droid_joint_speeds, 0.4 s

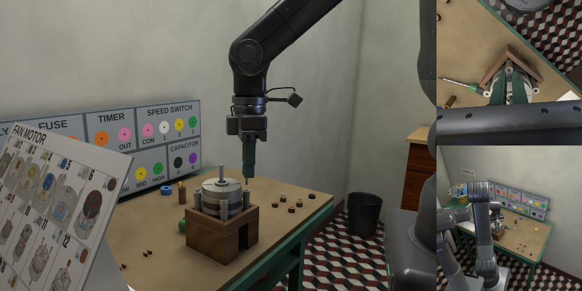R joints -17 25 106 0 50 -12, 440 45 181, 0 0 -100, -48 88 0, 8. Torso joints 503. Base. Camera 243 608 381, 41 -88 -24, -91 -42 -1

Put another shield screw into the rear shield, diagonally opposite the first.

[0.01, 0.04, 0.02, 0.00, -0.06, -0.01, 1.00, 0.000, 0.000, 0.000, 0.000]
